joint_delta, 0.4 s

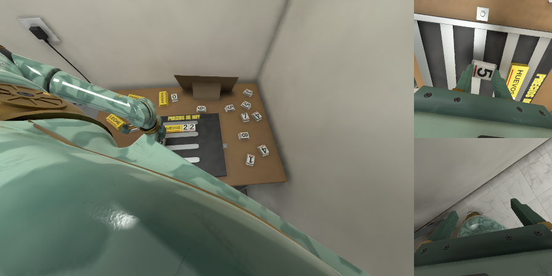R joints -27 5 -10 71 134 58 93, 55 -312 562, -3 -39 -92, -96 -23 13, 110. L joints 43 84 -89 135 67 -71 21, 215 346 862, -1 -1 -100, 87 50 -1, 39. Torso joints 397. Base. Head 32 63. Camera 100 34 1413, 39 24 -89, 53 -85 0

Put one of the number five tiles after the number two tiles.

R502499500494499497503500 L626280525349660347588461 T501 B500500500
